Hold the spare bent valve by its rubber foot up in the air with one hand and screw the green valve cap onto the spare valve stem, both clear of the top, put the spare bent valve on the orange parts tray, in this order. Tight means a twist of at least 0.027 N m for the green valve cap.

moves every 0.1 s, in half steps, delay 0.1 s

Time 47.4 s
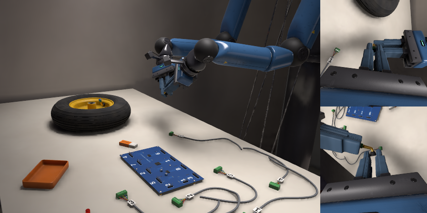C517 R508571519506570429418544536014e576527597 L509564513453568557509439579009e613526501

L500498500456564552500
L500500500449574563500
L502500501449574563500
L502500501449574563500
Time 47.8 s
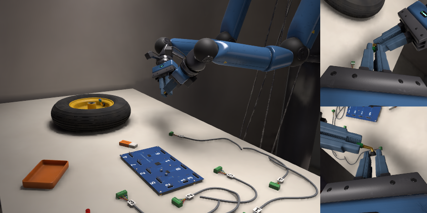C517 R508571519506570429418544536014e576527597 L509564513453567557567485573009e613526501

L500500500449574563500
L500500500449574563500
L500500500447576562500
L500500500447574562500
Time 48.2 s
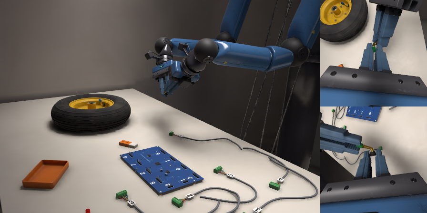C517 R508571519506570429418544536014e576527597 L509564513453568557588544520009e613526501

L500500500449574563500
L500500500449574563500
L500498500449574563500
L500500500447574562500
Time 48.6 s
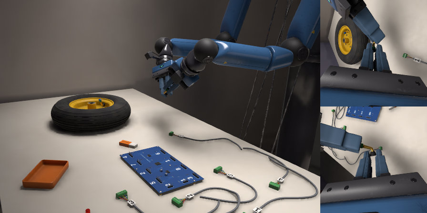C517 R508571519506570429418544536014e576527597 L509564513453567557551574455009e613526501

L500500500447576564500
L500500500449574563500
L500500500449574563500
L500500500447574562500
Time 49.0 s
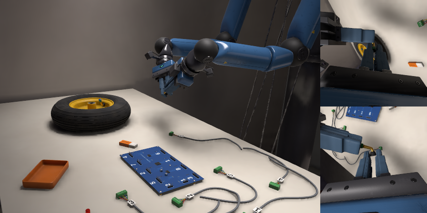C517 R508571519506570429418544536014e576527597 L509564513453567557471549418009e613526501

L500500500447574562500
L499498502449574563500
L499500502449574563500
L500500500449574565500
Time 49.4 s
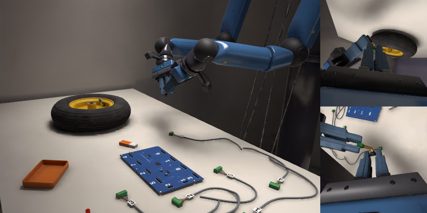C517 R508571519506570429418544536014e576527597 L508564513453567557423500437009e613526501

L502500501449574563500
L500500500447574562500
L500500500447574564500
L499500502449574565500
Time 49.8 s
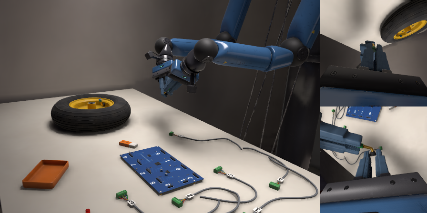C517 R508571519506570429418544536014e576527597 L509564513453568557417445496009e613526501

L499500502449574563500
L500498500449574563500
L500500500453570557508
L502500501469544535500
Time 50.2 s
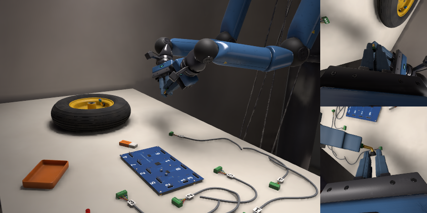C517 R508571519506570429418544536014e576527597 L508564513453567557468427560009e613526501

hold
L501500502499502502500
hold
L500500500500500500500
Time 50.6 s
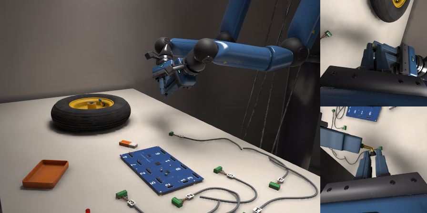C517 R508571519506570429418544536014e576527597 L509564513453567557472427563009e613526501

hold
hold
hold
hold
L500498500522470475500
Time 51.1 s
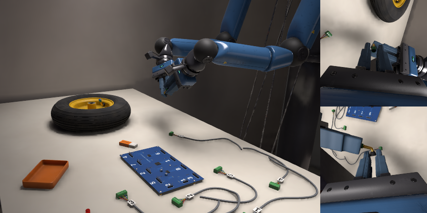C517 R508571519506570429418544536014e576527597 L508564513453568557472427563017e613526501

L500498500541440449500
L500500500548428441500
L500500500550428439500
L502500501550428439500
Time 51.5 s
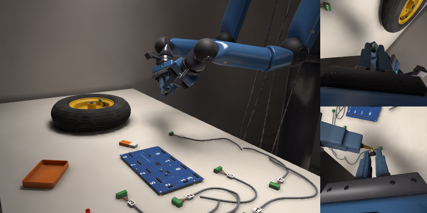C517 R508571519506570429418544536014e576527597 L508564513453567557423437511017e613526501

L500498500548428439500
L500498500548428439500
L500498500550428439500
L502500501550428439500
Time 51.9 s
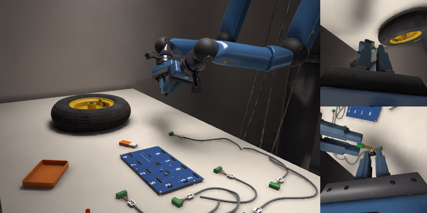C517 R508571519506570429418544536014e576527597 L508564513453568557416485449017e613526501

L502500501550428439500
L500500500548428439500
L500500500548428439500
L500500500550428439500
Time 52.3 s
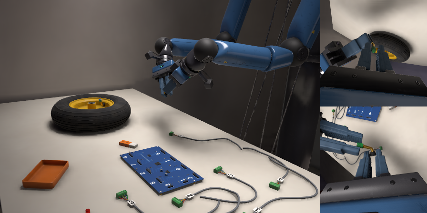C517 R508571519506570429418544536014e576527597 L508564513453568557461541418017e613526501

L500500500550428441500
L500498500550428441500
L502498501550428439496
L500498500550428439500
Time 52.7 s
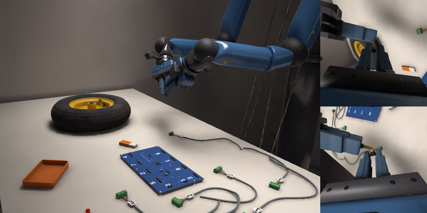C517 R508571519506570429418544536014e576527597 L509564513453568557530573438017e613526501

L500500500545434444500
L500500500529460464497
hold
L500498500502496499497
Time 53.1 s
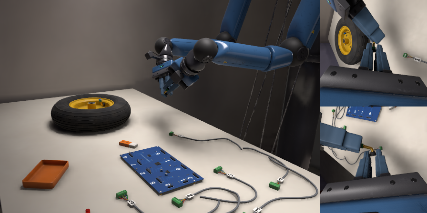C517 R508571519506570429418544536014e576527597 L508564513454568557565570470009e613526501

hold
hold
hold
hold
L500500500478532527500
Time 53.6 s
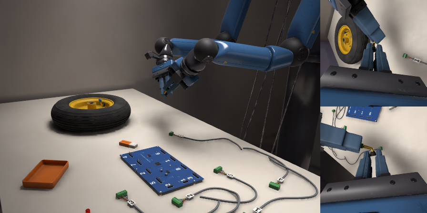C517 R508571519506570429418544536014e576527597 L508564513453568557565570471009e613526501

L500500500456564552500
L500500500450574561500
L500500500449574563500
L502500501449574563500
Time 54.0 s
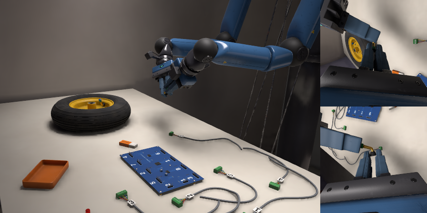C517 R508571519506570429418544536014e576527597 L508564513453568557506567426009e613526501

L502498501449574563500
L500498500447574562500
L500500500447574562500
L500500500449574563500
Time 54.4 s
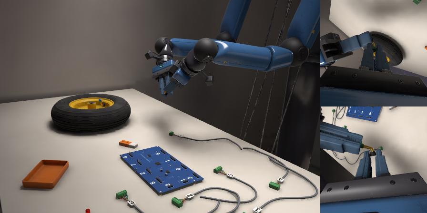C517 R508571519506570429418544536014e576527597 L508564513453568557439521424009e613526501

L500500500449574563500
L500500500449574563500
L500498500449574563500
L500498500449574563500
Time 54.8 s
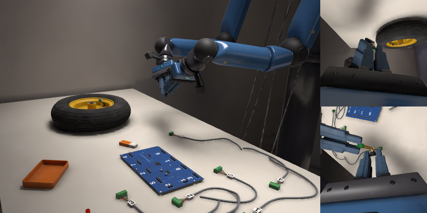C517 R508571519506570429418544536014e576527597 L508564513453568557412462472009e613526501

L500498500449574563500
L500500500447574562500
L500500500452568559500
L502500501471544538500
